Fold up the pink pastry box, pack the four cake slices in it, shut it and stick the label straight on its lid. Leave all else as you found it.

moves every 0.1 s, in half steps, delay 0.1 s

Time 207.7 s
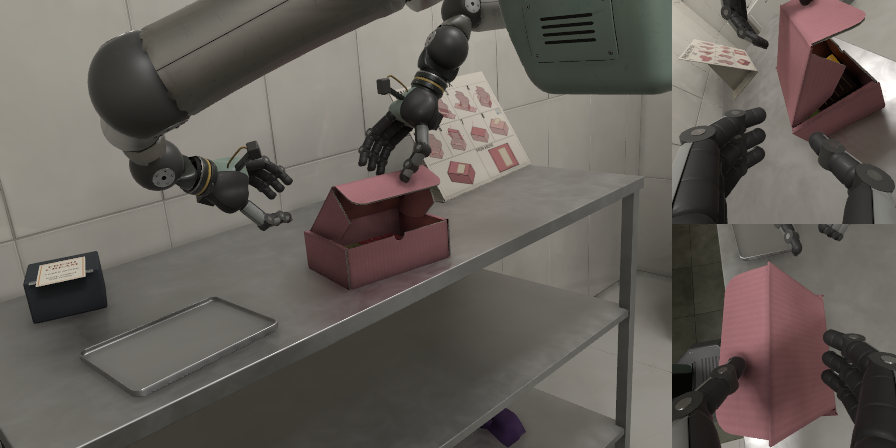C516 R517558528448582474447493584078t500451645i523547647m500547647r477547647e625496569 L466564521566552554506569428050t500538645i523470646m500470647r477469646e452500421

Rt500501500 L496502556490530519500t500505500
R502498498 L506504539490524513500t500501500m500497500
L508504535493522509500t500499500
L508506537493520507500t500498500e572470633
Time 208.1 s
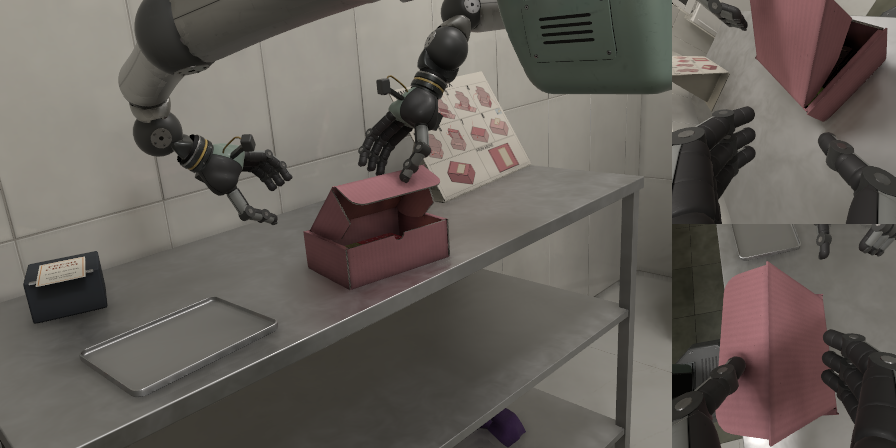C516 R517558529448582474447493584078t500451645i523547647m500547647r477547647e625496569 L464566532569564535480563425064t500544645i523462646m500463647r477463646e460490452

L506502539493518509500t500497500e576482613
L504496523495512508500t500497500e555496569
L502496504t500496500e521502527
L501500494500500502500
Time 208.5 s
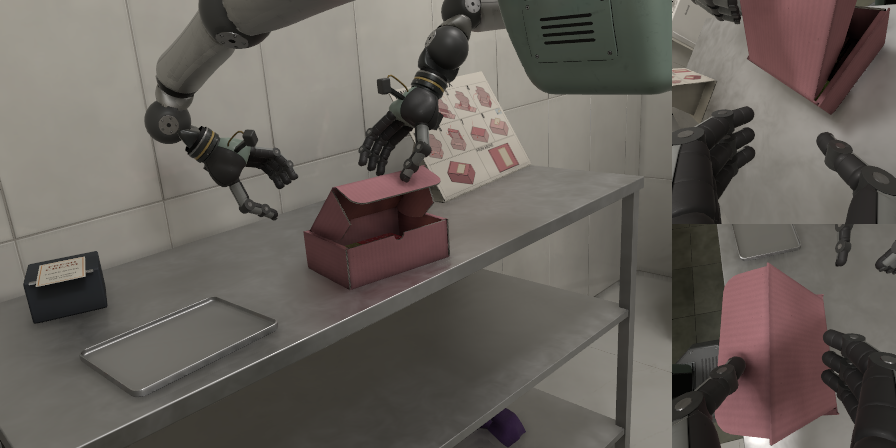C516 R517558529448581474447493584078t500451645i523547647m500547647r477547647e625496569 L465566539569568524468559426062t500542645i523462646m500462647r477463646e470487467

hold
L503500494500500500500
hold
Rt500502501
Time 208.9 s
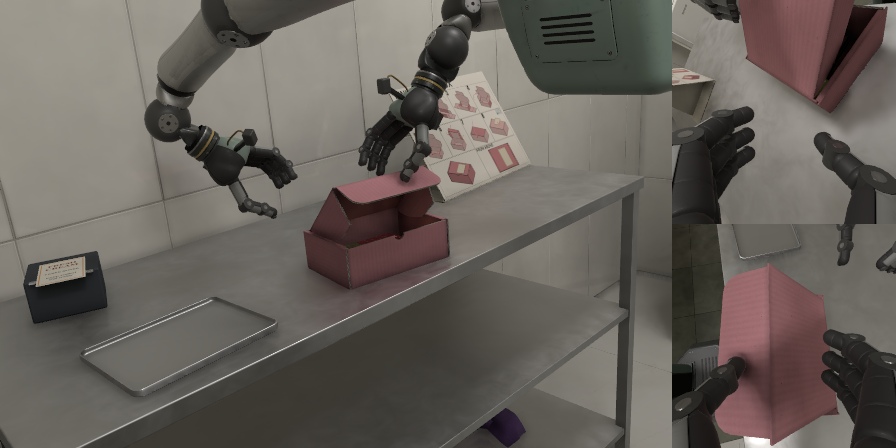C516 R517558529448582474447493584078t500451645i523547647m500547647r477547647e625496569 L465567538569569524468558426060t500540645i523462646m500462647r477463646e470487467

hold
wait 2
Rt500502500 L503498494
hold
hold
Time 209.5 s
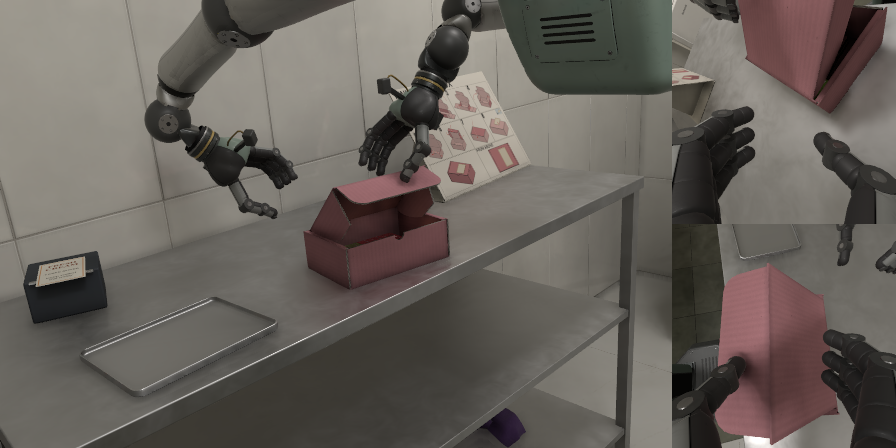C516 R517558529448582474447493584078t500451645i523547647m500547647r477547647e625496569 L465567538569569524468558425060t500540645i523462646m500462647r477463646e470487467

hold
L536510522503508506500
L567520546507518511500
L584524556507522513500
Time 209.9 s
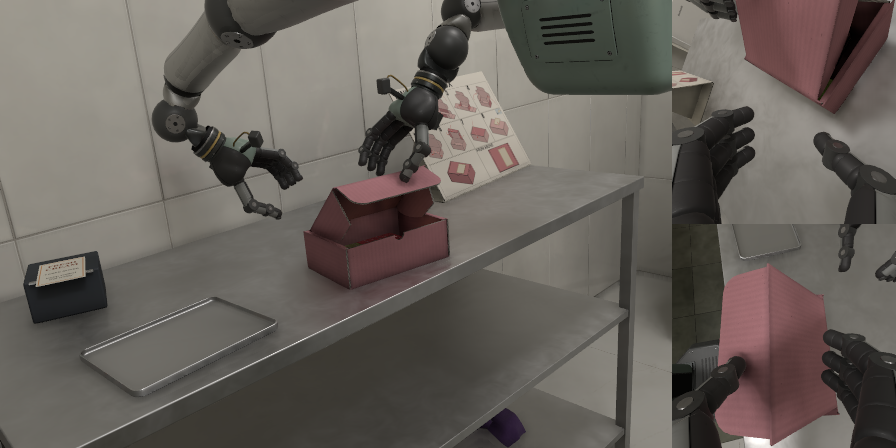C516 R517558528448582474447493584078t500451645i523547647m500547647r477547647e625496569 L472569543568571521461559429060t500540645i523462646m500462647r477463646e473488471

L580524555507520513500
Rt500502499 L570530542507514509500
L559536529506508505500
L548540517
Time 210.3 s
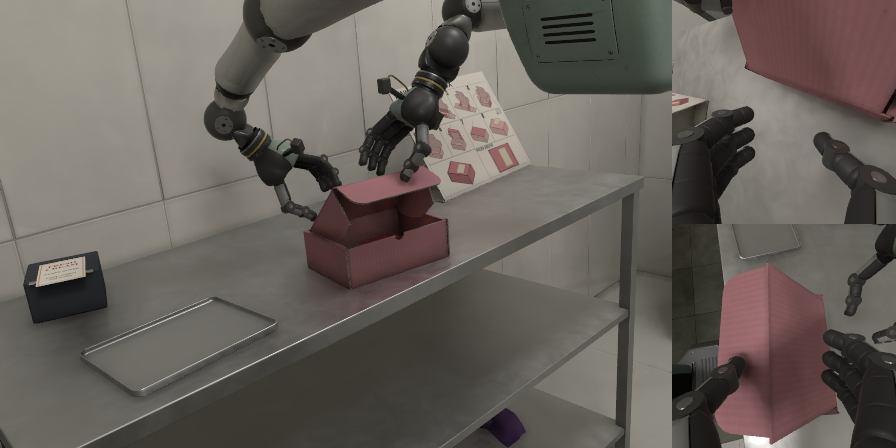C516 R517558529448582474447493584078t500452645i523547647m500547647r477547647e625496569 L488577554565574516449559437060t500540645i523462646m500462647r477463646e483491478

L543542511502502502500
L536536502
L531528493
L522518486500498500500e502516496
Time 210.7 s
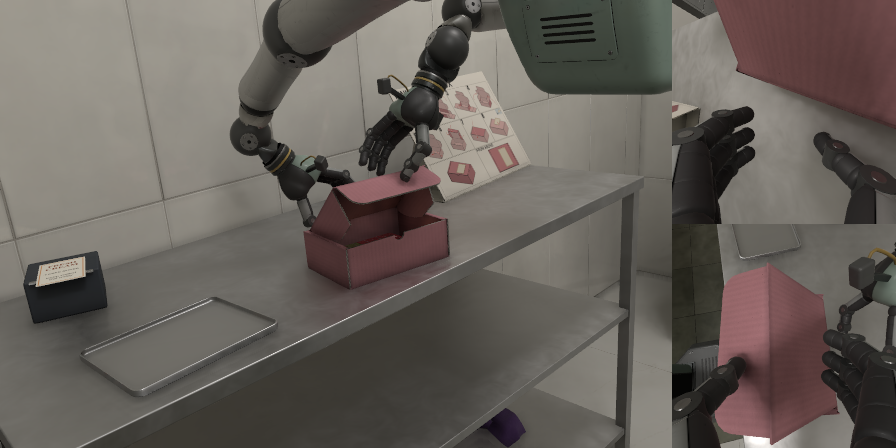C516 R517558529448582474447493584077t500452644i523547647m500547647r477547647e625496569 L495585555564575516448558438060t500540645i523462646m500462647r477463646e487497479

R500502498t500503501i500499500m500498500r500498500 L516512480e495512491
R500508502509502505500t500505501i500495500m500495500r500495500 L515510477
R499516506519504512500 L513506477
R500520500528502517500m500495500r500495500 L510502483
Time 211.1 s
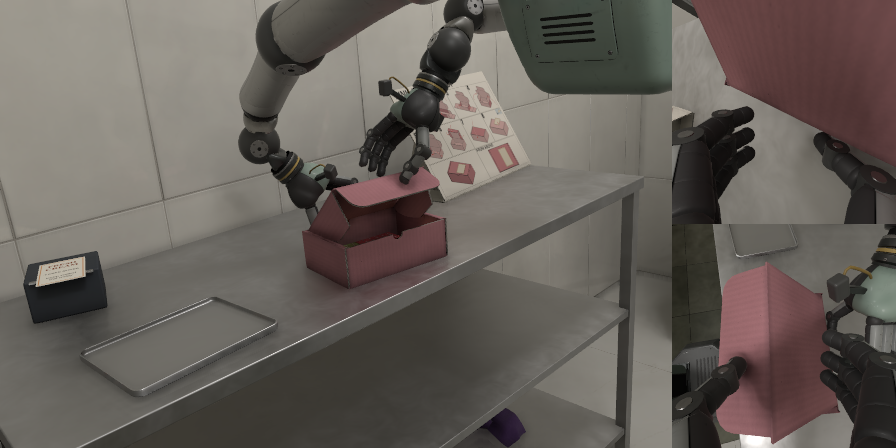C516 R517560530445581480448486584073t500453645i523544647m500543647r477543647e627498569 L498587552564575517449558437059t500539645i523462646m500462647r477463646e483498476

R503520494536502522500t500506500i500495500m500495500r500495500
R505520489540502525500t500510500i500495500m500495500r500495500
R508518487540502525500t500500499i500495500m500495500r500495500 Lt500501501
R508516487540502523500t500501500i500500499m500499500r500499500e534542482
